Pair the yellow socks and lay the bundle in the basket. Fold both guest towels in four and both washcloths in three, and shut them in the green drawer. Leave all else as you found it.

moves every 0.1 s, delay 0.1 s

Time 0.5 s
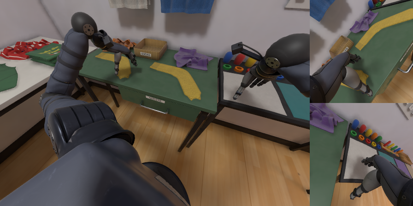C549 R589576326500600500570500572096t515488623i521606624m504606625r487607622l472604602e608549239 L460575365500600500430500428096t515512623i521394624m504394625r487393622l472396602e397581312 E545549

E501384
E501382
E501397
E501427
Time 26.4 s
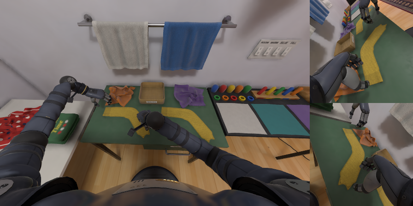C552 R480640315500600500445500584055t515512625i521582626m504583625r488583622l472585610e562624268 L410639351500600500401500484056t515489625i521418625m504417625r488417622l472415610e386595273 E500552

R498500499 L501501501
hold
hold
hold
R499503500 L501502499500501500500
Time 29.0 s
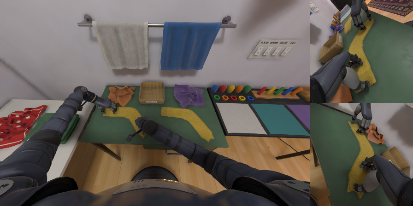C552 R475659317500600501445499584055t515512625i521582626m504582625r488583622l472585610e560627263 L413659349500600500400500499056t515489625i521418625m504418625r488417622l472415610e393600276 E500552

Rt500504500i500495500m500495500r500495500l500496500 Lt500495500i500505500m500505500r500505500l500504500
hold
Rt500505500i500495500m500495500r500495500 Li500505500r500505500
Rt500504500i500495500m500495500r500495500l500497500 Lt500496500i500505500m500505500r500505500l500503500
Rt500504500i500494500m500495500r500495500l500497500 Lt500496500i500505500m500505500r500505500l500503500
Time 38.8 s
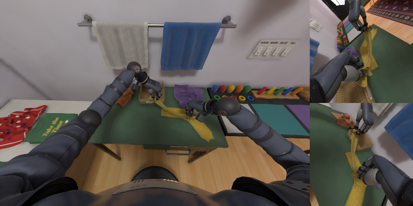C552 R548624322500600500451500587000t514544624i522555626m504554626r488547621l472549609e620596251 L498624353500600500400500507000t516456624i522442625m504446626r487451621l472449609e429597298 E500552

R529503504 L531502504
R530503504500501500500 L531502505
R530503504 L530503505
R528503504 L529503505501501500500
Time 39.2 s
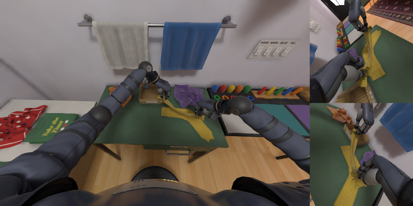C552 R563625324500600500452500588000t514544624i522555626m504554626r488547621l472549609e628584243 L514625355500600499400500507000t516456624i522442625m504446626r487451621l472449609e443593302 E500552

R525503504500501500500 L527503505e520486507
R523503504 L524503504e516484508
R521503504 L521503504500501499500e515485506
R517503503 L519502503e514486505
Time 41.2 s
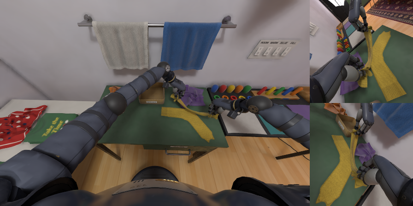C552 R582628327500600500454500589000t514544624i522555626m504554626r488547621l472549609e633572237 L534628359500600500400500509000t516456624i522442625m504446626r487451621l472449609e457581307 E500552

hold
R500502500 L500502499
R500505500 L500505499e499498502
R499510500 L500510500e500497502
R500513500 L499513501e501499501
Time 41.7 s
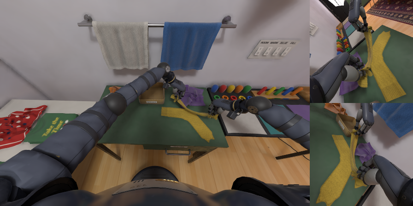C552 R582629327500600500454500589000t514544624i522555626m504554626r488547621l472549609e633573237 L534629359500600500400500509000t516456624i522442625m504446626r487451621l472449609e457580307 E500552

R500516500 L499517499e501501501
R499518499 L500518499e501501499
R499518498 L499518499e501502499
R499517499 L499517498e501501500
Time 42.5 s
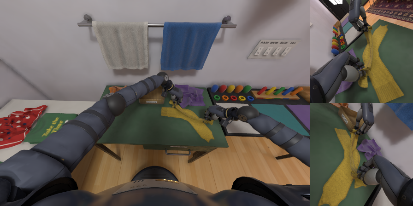C552 R580644325500600500454500589000t514544624i522555626m504554626r488547621l472549609e630581236 L533644358500600500400500509000t516456624i522442625m504446626r487451621l472449609e456581307 E500552

R492514488 L491514487
R492514489 L492514488
R493515490 L494515491
R495516491 L495516492
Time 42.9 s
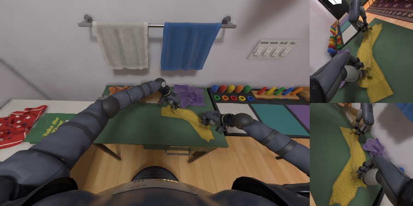C552 R577650321500600500454500589000t514544624i522555626m504554626r488547621l472549609e629584233 L529650352500600500400500509000t516456624i522442625m504446626r487451621l472449609e448585306 E500552

R496515493 L496515493
R496513495 L496513495
R497509497 L497509497
R499506498 L498505498
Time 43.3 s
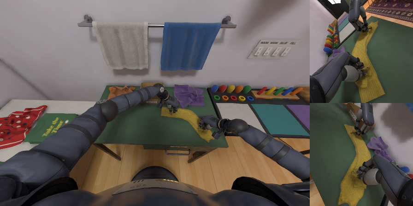C552 R575657317500600500454500589000t514544624i522555626m504554626r488547621l472549609e628588231 L527657349500600500400500509000t516456624i522442625m504446626r487451621l472449609e446589304 E500552

L499502499
hold
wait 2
R500500499t505528485i497482492m500491495r500502501l499502501 L499500500t503471484i498516493m501510495r500498501l499498501
R500500497t502507496i498498498m500505499r499509501l497512503 L498500500t501492495i498502498m500496499r500490501l496487503
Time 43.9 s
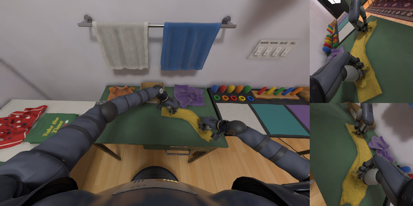C552 R575658317500600500454500589000t514544624i522555626m504554626r488547621l472549609e627589230 L527658349500600500400500509000t516456624i522442625m504446626r487451621l472449609e446590304 E500552

R500500496t501478501i500514499m500518500r498527502l498525502 L497501500t499520500i499484500m500480500r499473502l498477502
R501501497t503470501i502526499m501528500r499528501l501531499 L496501500t499529501i499481500m500476499r500469500l502471499
R501501497t501465501i501526500m500524500r501519499 L496500501t499535501i500477500m500480499r500479499l503481498
R501500497t500482500i500515500m500513499r502509498 L497500501t499520500i500488500m500488499r501491498l502490498
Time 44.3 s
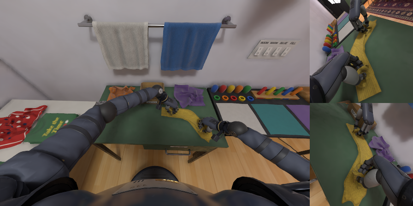C552 R575658316500600500454500589025t515529624i521568625m504570626r486570623l470572611e628588230 L526658349500600500400500509026t516470624i521429625m504430626r487427623l470427611e445590304 E500552

R500500497i500504500r501507499l501505499 L497500500t500508500r500497499l501496499
R500500496l501502500 L497500500t500501500
R501500496t500501500 L497500500r500499500
R501500497m500499500 L497500500t500499500
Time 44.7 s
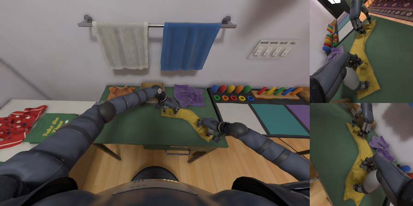C552 R575658314500600500454500589057t515511624i521583625m504583625r487582622l472585609e628586228 L524658349500600500400500509057t515489624i521417625m504418625r487417621l473416609e443590304 E500552

R500500497 L497500500
R500500497 L496500500
R501500497 L496500501
R501500497 L497500501
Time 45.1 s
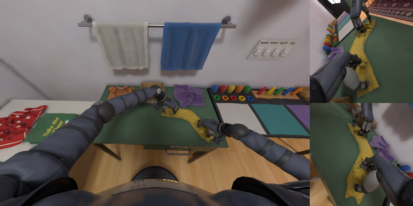C552 R575658313500600500454500589056t515511624i521583625m504582625r487582622l473585609e629586228 L523659349500600500400500509056t515489624i521417625m504418625r487417621l473416609e442590304 E500552

R501501496 L497501500
R501501496 L497501500
R500500497 L497500500
R500500497 L497500500
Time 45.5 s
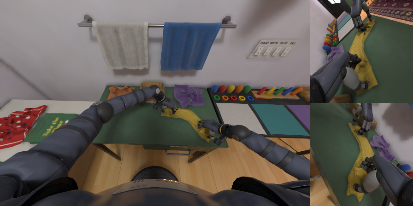C552 R576659311500600500454500589056t515511624i521583625m504582625r487582622l473585609e629584227 L521659349500600500400500509056t515489624i521417625m504418625r487417621l473416609e441591304 E500552

R501500497 L496500500
R501500497 L497500500
L498500500i500501500
R500500499
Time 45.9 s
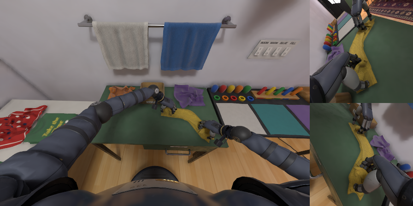C552 R576659310500600500454500589056t515511624i521583625m504582625r487582622l473585609e630583226 L520659349500600500400500509056t515489624i521417625m504418625r487417621l473416609e440591304 E500552

hold
hold
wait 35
R499496501 L501496500
R499490501 L503490500
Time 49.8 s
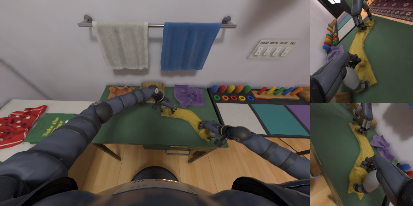C552 R576659310500600500454500589056t515511624i521583625m504582625r487582622l473585609e630583226 L520659349500600500400500509056t515489624i521418625m504418625r487417621l473416609e440591304 E500552

R498484502 L503484500
R498482502 L503481499
R499486501 L500486499
R502493497 L496493500
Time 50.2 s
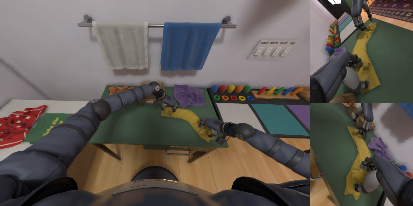C552 R576652311500600500454500589056t515511624i521583625m504582625r487582622l473585609e631579227 L521652349500600500400500509056t515489624i521418625m504418625r487417621l473416609e439588305 E500552

R507498489 L488498501
R510501484 L480501502
R508504486 L481504501
R504507491e502491500 L489507501
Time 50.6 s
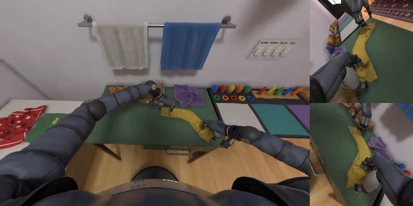C552 R579651306500600500454500589056t515511624i521583625m504582625r487582622l473585609e634571226 L515651350500600500400500509056t515489624i521418625m504418625r487417621l473416609e434588305 E500552

R502512496e499504499 L496513501
R502517499e496515496 L499517500
R501515500 L501515499
R499510500 L500510500
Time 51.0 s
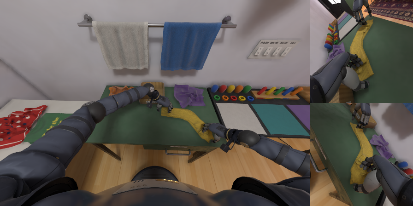C552 R580657304500600500454500589056t515511624i521583625m504582625r487582622l473585609e633572225 L513657350500600500400500509056t515489624i521418625m504418625r487417621l473416609e433590303 E500552

R499505500 L499505500
hold
L500501500
Lm500500501
Rm500501501
R500500498 L498501500i500499500
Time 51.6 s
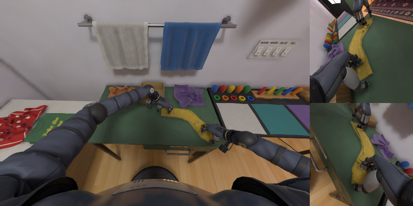C552 R580659304500600500454500589056t515511624i521582625m504582625r487582622l473585609e632575225 L513659350500600500400500509056t515489624i521418625m504418625r487417621l473416609e434592303 E500552

R501500497 L497501500
R503501496 L495501500
R504501494 L492501501
R505500493m500499500 L491501501
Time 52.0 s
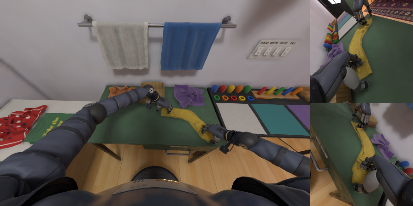C552 R580659303500600500454500589056t515511624i521583625m504583626r487583622l473585609e633574224 L512659350501600500400501509057t515489624i521417625m504417626r487417621l473416609e433592303 E500552

R505500492 L491501501
R504500492m500499499 L491501501
R504500493 L491501501m499502499
R504500493 L492501501
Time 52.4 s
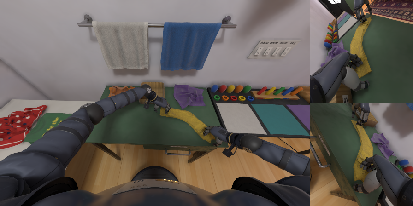C552 R583659299500600500454500589056t515511624i521583625m504583625r487583622l473585609e634568223 L508659351501600500400501509057t515489624i521417625m504416626r487417621l473416609e430592302 E500552

R504500493 L492501501
R504500493 L491500502m500502500
R504500494 L492500501
R503500495 L494500501
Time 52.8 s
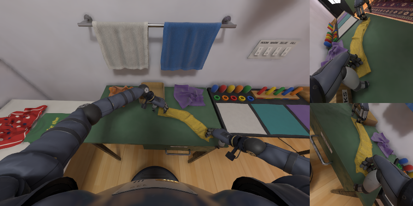C552 R585659296500600500454500589056t515511624i521583625m504582625r487583622l473585609e634566221 L504659351500600500400500509056t515489624i521417625m503417625r487417621l473416609e427592302 E500552

R502500496 Lm500502500
R501500498 L498500500m501502500
hold
hold
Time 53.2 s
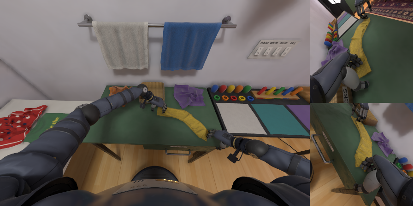C552 R585659295500600500454500589056t515511624i521583625m504582625r487583622l473585609e634565220 L503659351500600500400500509056t515489624i521417625m504418625r487417621l473416609e426592301 E500552

L500501500
R500499500t500496500i500504500m500504500r500504500l500504500 L500500500t500504500i500496500m500496501r500496500l500496500
R500496501 L500496500
R499492502 L500490500i500497500m500495500l500497500
R497485505e500498496 L500481500m500496500e494488506
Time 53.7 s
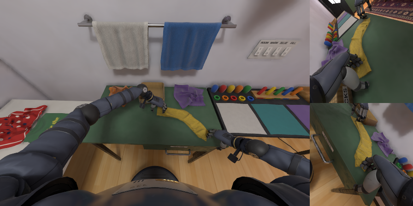C552 R585658295500600500454500589061t515509624i521585625m504585625r487585622l472589609e634565220 L503658351500600500400500509061t515491624i521415625m504416626r487414621l472412609e426592302 E500552

R496480506e499500492 L500474500m500499500
R496481507500499500500e499501496 L499473499500498500500
R495485508500497500500e499504500 L497477498499496500500
R495487509500496500500e500503502 L493479497499495500500
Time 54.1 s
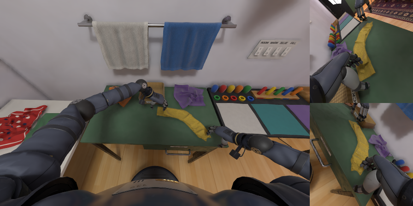C552 R584651298500600500453500588063t515508624i521586625m504586625r487586622l472589609e634564218 L503648351500600500400500508064t515492624i521414625m504413626r487414621l472411609e422586303 E500552

R494489509500496500500e501502504 L487481495500494500500
R494491509500496500500e501501509 L481482493500494500500
R493492509500496500500e502498513 L476483490500494500500
R493492510500496500500e503494516 L471485488500494500500
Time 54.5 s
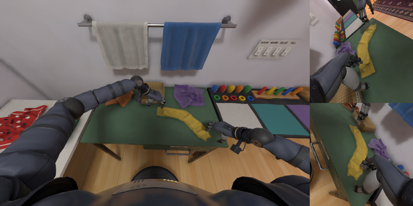C552 R582646301500600500448500585063t515508624i521586625m504586625r487586622l472589609e634565220 L497640349500600500400500499064t515492624i521414625m504414626r487414621l472411609e413582302 E500552

R492494510500496500500e503493518 L468488487499494500500
R492496510500496500500e504486523 L466491486499494500500
R494497509500497500500 L466494486500494500500
R497498506500498500500e501496509 L473497489500496500500
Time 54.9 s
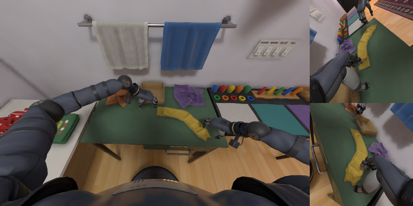C552 R578643306500600500443500582063t515508624i521586625m504586625r487586622l472589609e636561229 L484634343500600500401500490064t515493624i521414625m504414626r487414621l472411609e397579295 E500552

R498499504e498515495 L483499493499498500500
R498500501e498515493 L493499496
R499501500500499500500
L500500501
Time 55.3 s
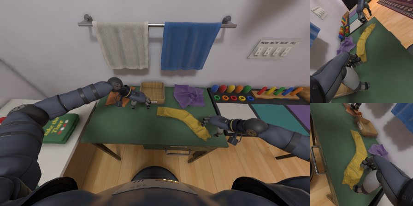C552 R577643308500600500441500581063t515508624i521586625m504586625r487586622l472589609e636563230 L475633340500600500401500486064t515493624i521414625m504414626r487414621l472411609e390578290 E500552

hold
hold
hold
R499502502
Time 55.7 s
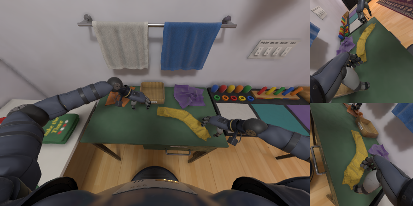C552 R577643308500600500441500580063t515508624i521586625m504586625r487586622l472589609e636563230 L475633340500600500401500486064t515493624i521414625m504414626r487414621l472411609e390578290 E500552

R496505504500501500500
R493509507500502500500
R491512508500502500500
R491514507501502500500
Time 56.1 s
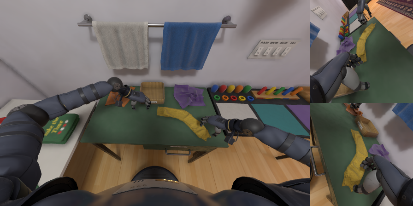C552 R575645310500600499442500581063t515508624i521586625m504586625r487586622l472589609e634571229 L475633340500600500401500486064t515493624i521414625m504414626r487414621l472411609e390577290 E500552

R492515506501502500500
R494515505500502500500
R497516503
R499517501500501500500
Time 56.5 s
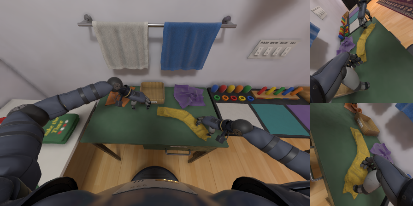C552 R572652313500600500444500583063t515508624i521586625m504586625r487586622l472589609e629584229 L475633340500600500401500486064t515493624i521414625m504414626r487414621l472411609e390577290 E500552

R500516500
R499512499
R500508500
R500504500
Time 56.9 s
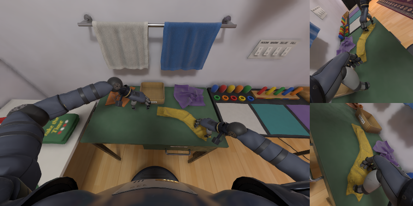C552 R571658313500600500445500583063t515508624i521586625m504586625r487586622l472589609e627589228 L475633340500600500401500486064t515493624i521414625m504414626r487414621l472411609e390577290 E500552

R500502500
Rm500501501
hold
Rt500505500i500496500m500496501r500496500l500497500
R500502501i500495500m500495500r500495500l500496500
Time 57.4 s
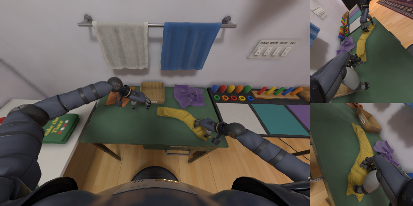C552 R571659313500600501445499583063t515508624i521586625m504585625r487586622l473589609e627590229 L475633340500600500401500486064t515493624i521414625m504414626r487414621l472411609e390578290 E500552

R499502502t500505500i500495500m500495500r500495500l500496500
R499502501t500504500i500495500m500495500r500495500l500496500
R499502501t500504500i500495500m500495500r500495500l500496500
R499502502t500504500i500495500m500495500r500495500l500496500
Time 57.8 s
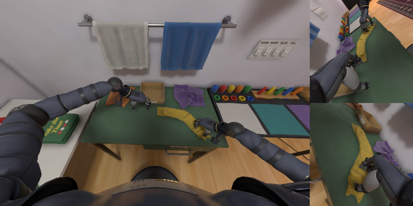C552 R571659314500600501445499583051t515514624i521580625m504580625r487580622l473582610e626591229 L475633340500600500401500486064t515493624i521414625m504414626r487414621l472411609e390578290 E500552

R499502502t500504500i500495500m500495500r500495500l500497500
R499502501t500504500i500495500m500496500r500495500l500497500
R499502501t500504500i500495500m500496500r500495500l500497500
R499502502t500504500i500495500m500496500r500494500l500497500
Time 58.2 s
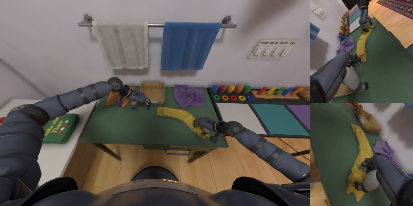C552 R570659315500600501445499583042t515518624i521575625m504575625r487573622l473578610e625592230 L475633340500600500401500486064t515493624i521414625m504414626r487414621l472411609e390578290 E500552

R499502502t500504500i500495500m500496500r500494500l500497500
R499502501t500504500i500495500m500496501r500494500l500496500
R499502501t500504500i500495500m500496501r500494500
R499502502t500505500i500495500m500496500r500494500l500496500
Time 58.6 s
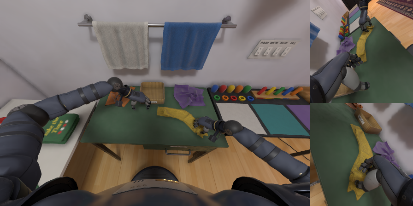C552 R569659317500600501445499583031t515523624i521569625m504569625r487565622l472573610e624594231 L475633340500600500401500486064t515493624i521414625m504414626r487414621l472411609e390578290 E500552

R499502502t500505500i500495500m500495500r500494500l500496500
R499502502t500505500i500495500m500495500r500494500l500496500
R499502502t500505500i500494500m500496500r500494500l500495500
R499502501t500505500i500494500m500495500r500494500l500495500
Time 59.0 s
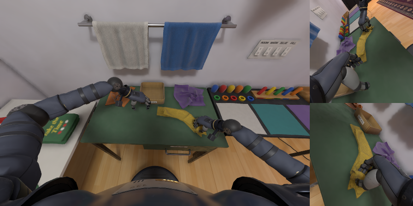C552 R568659318500600501445499583019t515529625i521563626m504563625r487558622l472568610e624595232 L475633340500600500401500486064t515493624i521414625m504414626r487414621l472411609e390578290 E500552

R499502501t500505500i500494500m500496500r500494500l500494500
R499502502t500505500i500494500m500496501r500494499l500494500
R499502502t500506500i500494500m500496501r500494499l500494500
R499502502t499506499i500493499m500495500r500495500l500494500
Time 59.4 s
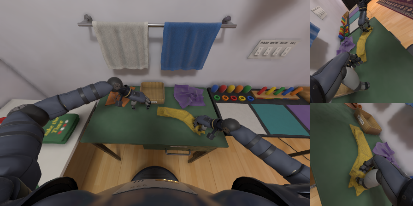C552 R567659319500600501445499583010t516533625i521557626m504558625r487551622l472562610e623596233 L475633340500600500401500486064t515493624i521414625m504414626r487414621l472411609e390578290 E500552

Rt499507499i500493499m500495499l500494500
R500503500t500508499i500493499m500494500l501494500
Rt500503499i500493499l501494500
Ri500498499m500494500l500494499
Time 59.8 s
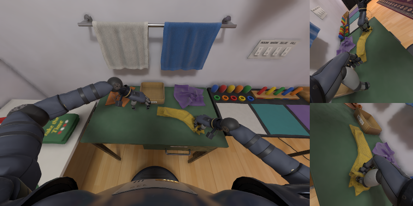C552 R567659320500600501445500583005t515533626i521553626m504553626r487548622l472554610e623597233 L475633340500600500401500486064t515493624i521414625m504414626r487414621l472411609e390578290 E500552

Rt500512497i499494498m500497498
R501503499t502526491i499488495m500495496
Rt504538484i498481492m501492495
Rt505540481i498478490m501490495
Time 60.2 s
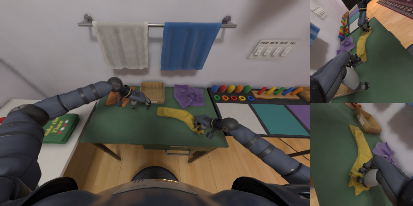C552 R567659320500600500445500583003t515534625i522552626m504552625r487547622l472549609e623597233 L475633340500600500401500486064t515493624i521414625m504414626r487414621l472411609e390578290 E500552

hold
hold
R500500500t505539480
R501498500
R500494501500499500500
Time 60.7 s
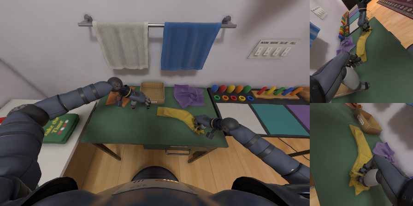C552 R567659319500600500445500583002t515535625i520552626m504553626r487547622l472549609e623597233 L475633340500600500401500486064t515493624i521414625m504414626r487414621l472411609e390578290 E500552

R499488501
R498483502500498500500
R497481504500498500500
R496481506500498500500
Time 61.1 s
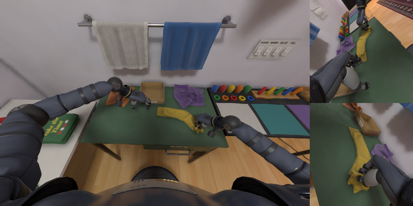C552 R567654320500600500443500582002t515536625i520552626m504553626r487547622l472549609e624594234 L475633340500600500401500486064t515493624i521414625m504414626r487414621l472411609e390577290 E500552

R495481507500497500500
R494483509500495500500
R493485510500492500500
R491486513499491500500
